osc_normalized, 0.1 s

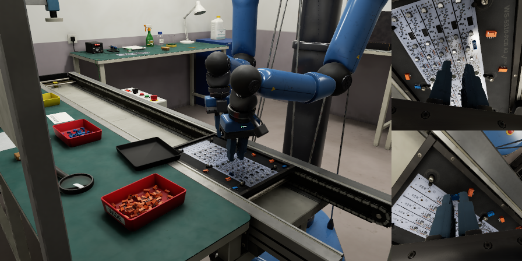R 347 -108 823, 2 13 -99, -69 72 8, 11. L 467 20 827, -12 -16 -98, 82 -57 -1, 19. Base. Camera 1154 443 1215, -72 -59 -37, -64 77 0

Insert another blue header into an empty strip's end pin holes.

[0.011, 0.011, 0.000, 0.060, 0.032, -0.195, 1.00, -0.027, -0.012, 0.004, 0.002, 0.070, 0.309, 0.59, 0.000, 0.000, 0.000]
